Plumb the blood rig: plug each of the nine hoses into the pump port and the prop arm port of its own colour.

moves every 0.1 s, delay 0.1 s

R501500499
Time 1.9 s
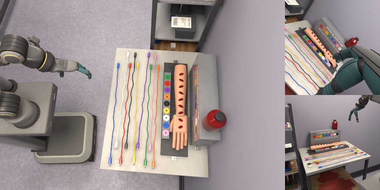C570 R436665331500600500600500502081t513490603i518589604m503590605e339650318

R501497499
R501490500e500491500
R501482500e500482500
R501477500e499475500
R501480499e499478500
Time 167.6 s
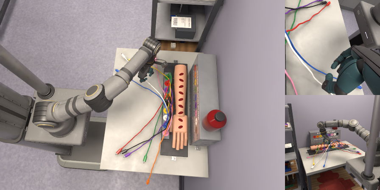C570 R503736363532594514430533436006t515526590i515553591m505536562e455680315

R478507524490443495500
R479507523491443493500
R480507523493442492500
R481507523495442492500
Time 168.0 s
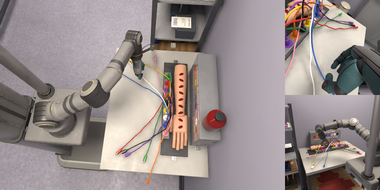C570 R496738372525594522487526404006t515526590i515553591m505536562e452676317

R481507523497442492500
R482507523499443491500e494487479
R484507523501442491500e496490475
R485508523502442492500e498495472
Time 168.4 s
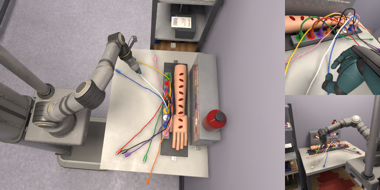C570 R489741380516594531551519416006t515526590i515553591m505536562e449670313

R485510524503442494500e500499471
R485514527505442495500e504507472
R485519529506442496500e510516475
R485524532507442498500e515525480
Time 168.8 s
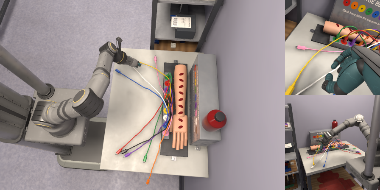C570 R484744389500592539593514467006t515526590i515553591m505536562e449670304

R485527533507442499500e518533487
R486529534507445500500e520540495
R487529533507449501500e520545503
R487531527505464501500e517541510
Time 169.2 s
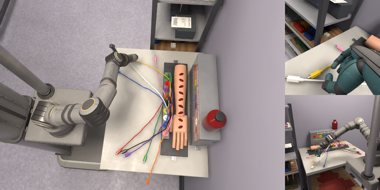C570 R477753400476590537594512533006t515526590i515553591m505536562e455679299

R488532521504478501500
R491524512
hold
hold
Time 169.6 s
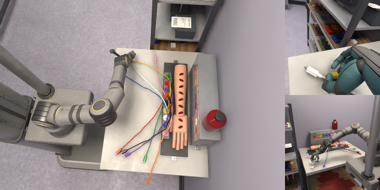C570 R473763408463588531578511562006t515526590i515553591m505536562e459690303

hold
hold
R498508501500503500500
R496516504500504500500
R494520505500505500500
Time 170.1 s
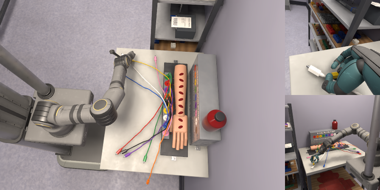C570 R472764408463588531578510562006t515526590i515553591m505536562e459691304

R495518505
R496514504
R496511503500501500500
R497508502
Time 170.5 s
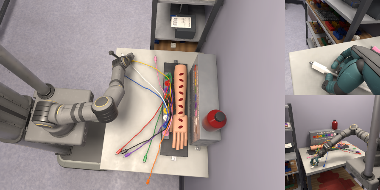C570 R471770410465588533580510559006t515526590i515553591m505536562e460693307

hold
Rm500501502
Rm500501503
hold
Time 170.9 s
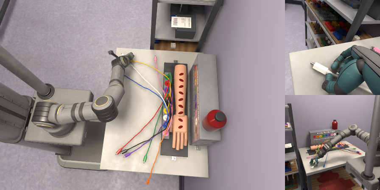C570 R470770411466588533581509558006t515526590i515552591m505536560e460693308

Rm500501504
R498499498497500498500
R499488497492499493500m500501505
R501474497486499486500
R503459496481499481500e484459519
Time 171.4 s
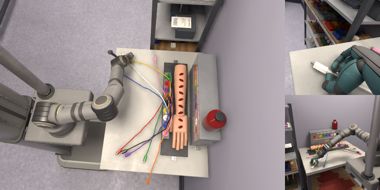C570 R470770410468590530581509558006t515526590i515552591m505537563e460692309

R502466496482499481500m500500499
R500488498487499487500
R498507500493499493500
R499511500m500499499
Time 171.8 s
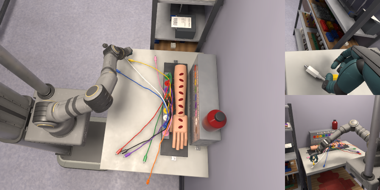C570 R471760409487598512581504558006t515526590i515552591m505537564e455681315

hold
hold
R500500499
hold
R500501499502500500500
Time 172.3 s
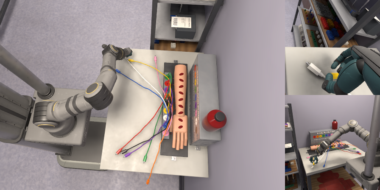C570 R471763409489599509581504558005t515526590i515552591m505536563e455682317

R500506498509501502500
R499513497516501503500
R498518498517501503500
R496520500514500503500
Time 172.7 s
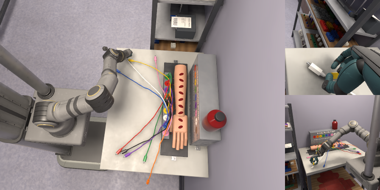C570 R471766409488597519582499557005t515526590i515552591m505536563e456683314

R496518503e509525493
R497516503e506519499
R499510502501500500500e503511502
Re501505502
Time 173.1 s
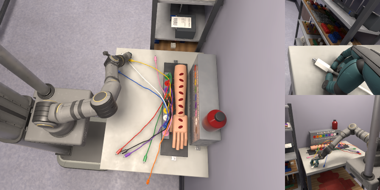C570 R470771411486595528582495557005t515526590i515552591m505536562e459691311

hold
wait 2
Rt500502500i500498500
Rt500504500i500495500
Rt500504500
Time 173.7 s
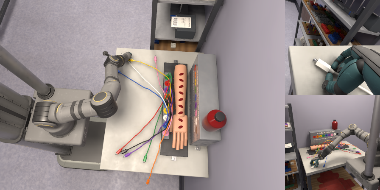C570 R470771411487595529582494557005t515526590i515552591m505536561e459691311

Rt500503500i501495500
Rt500503500i501495500
Rt500499500i500499500
Rt500503498i500497498m500501500
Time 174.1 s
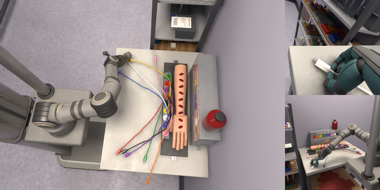C570 R470771411487595529582494557000t515530591i516547592m505536561e459691311

Rt501507496i501493495m500500498
R500501498t501510495i502491494m500500497
R501488496500503501500t501510495i502490494
R504472492499506501500m500500497
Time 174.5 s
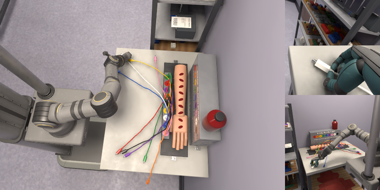C570 R470772411486595528582494557000t515531590i516546591m505537559e459691311

R512456485493513499500t501508496i501492496e487462497
R521448478485521498500t501505498i500495498m500500497e482455504
R531445469475529497500t501504498i501496498e479457514
R539444462468535498500t501505498i501495498m500500498e479465523
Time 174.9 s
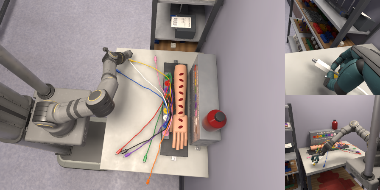C570 R473761407490597524588497547000t514531590i516546591m505537556e456682310

R542443457467539501500t501507497i501493497m500500498e482477527
R543444453470542504500t501508496i501492496m500501498
R544447448477545505500t502509495i502491495
R545453442484548505500t502511495i502490494
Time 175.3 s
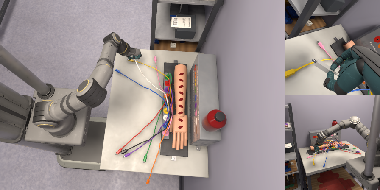C570 R487743393494600493600506506000t514531590i516545591m505537554e450672317

R546459436492552502500t502511494
R546466431499555497500
R545470428505556490500
R544474426508556484500
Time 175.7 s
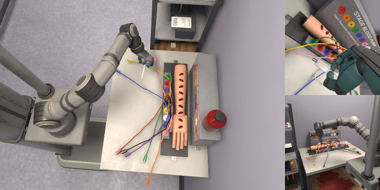C570 R501729373484598487587508451000t515531590i516545591m505538553e449672320

R543477425509554479500
R542481425509552475500
R540486424508547474500
R539492424507541474500
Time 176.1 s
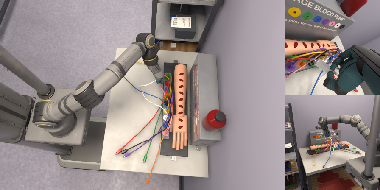C570 R516721349501600503542502409000t515531590i516545591m505538553e449670313

R539500423508532478500
R538507424508523481500
R537513426510516486500e502507463
R535517432511511490500
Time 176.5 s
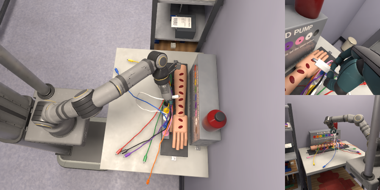C570 R530720325530595506502505400000t515531590i516545591m505538553e449669303

R531522447510507494500
R526526465507504496500
R520531482
R516532492
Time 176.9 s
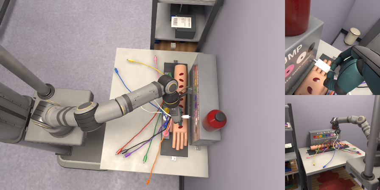C570 R541726306539591512493516402000t515531590i516545591m505538553e451674294

R511524498
Rt501508496i501493496
Rt500505498i500495498
hold
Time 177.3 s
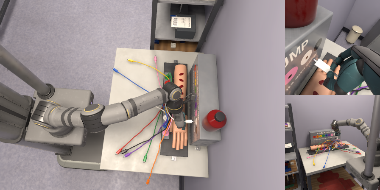C570 R546735304540591513492517402000t515531590i516545591m505538553e454680295

hold
hold
hold
R499499499
